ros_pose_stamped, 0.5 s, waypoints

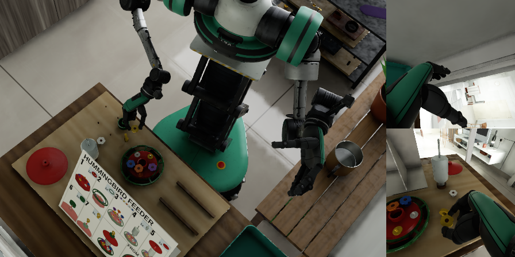R 373 -192 79, 45 33 -83, 59 -81 0, 14, tips 15 26 124, 16 66 125, 7 44 69, -10 40 61, -21 40 55. L 529 322 673, 83 -55 10, -55 -78 31, 96, tips 15 12 123, 21 -106 124, 4 -106 125, -13 -107 122, -28 -104 102. Base. Camera 1011 224 1628, -43 -13 -89, -47 88 10
right_pose: {position: {x: 0.3727, y: -0.1922, z: 0.0792}, orientation: {x: -0.910, y: -0.295, z: -0.278, w: 0.089}}
right_gripper: {position: 0.0138}
right_thumb: {thumb_x: 0.0151, thumb_y: 0.0258, thumb_z: 0.1241}
right_index: {index_x: 0.0156, index_y: 0.0656, index_z: 0.1252}
right_middle: {middle_x: 0.0067, middle_y: 0.0436, middle_z: 0.0687}
right_ring: {ring_x: -0.0098, ring_y: 0.0401, ring_z: 0.0610}
right_little: {little_x: -0.0207, little_y: 0.0396, little_z: 0.0552}
left_pose: {position: {x: 0.5292, y: 0.3217, z: 0.6735}, orientation: {x: 0.663, y: -0.090, z: 0.670, w: 0.322}}
left_gripper: {position: 0.0960}
left_thumb: {thumb_x: 0.0150, thumb_y: 0.0120, thumb_z: 0.1231}
left_index: {index_x: 0.0211, index_y: -0.1056, index_z: 0.1242}
left_middle: {middle_x: 0.0040, middle_y: -0.1062, middle_z: 0.1253}
left_ring: {ring_x: -0.0126, ring_y: -0.1069, ring_z: 0.1215}
left_little: {little_x: -0.0281, little_y: -0.1044, little_z: 0.1022}
base: {forward: 0.0000, left: 0.0000, turn_left: 0.000}

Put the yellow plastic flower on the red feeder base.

right_pose: {position: {x: 0.4220, y: -0.1081, z: 0.0943}, orientation: {x: -0.927, y: -0.236, z: -0.283, w: 0.070}}
right_gripper: {position: 0.0000}
right_thumb: {thumb_x: 0.0167, thumb_y: 0.0423, thumb_z: 0.1197}
right_index: {index_x: 0.0180, index_y: 0.0486, index_z: 0.1202}
right_middle: {middle_x: 0.0067, middle_y: 0.0447, middle_z: 0.0628}
right_ring: {ring_x: -0.0097, ring_y: 0.0410, ring_z: 0.0573}
right_little: {little_x: -0.0211, little_y: 0.0405, little_z: 0.0512}
left_pose: {position: {x: 0.5297, y: 0.3223, z: 0.6732}, orientation: {x: 0.663, y: -0.090, z: 0.670, w: 0.322}}
